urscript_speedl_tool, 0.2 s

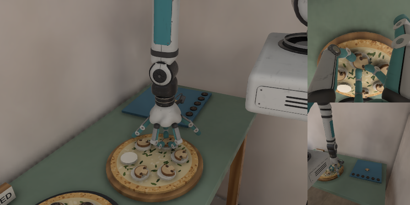R 15 539 726, 0 100 0, -2 0 -100, 30, tips 0 -24 132, 108 -35 132, 14 19 133, -13 17 132, -108 -35 134. Base. Camera 574, -2 47 88, 100 5 0

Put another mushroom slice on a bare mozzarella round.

speedl(in_tool([0.000, -0.001, -0.003, 0.00, 0.00, 0.00]), a=5)
rq_move(210)
set_thumb([0.000, 0.000, 0.000])
set_index([0.000, 0.000, 0.000])
set_middle([0.000, 0.000, 0.000])
set_ring([0.000, 0.000, 0.000])
set_little([-0.006, -0.001, -0.002])
set_base([0.000, 0.000, 0.00])
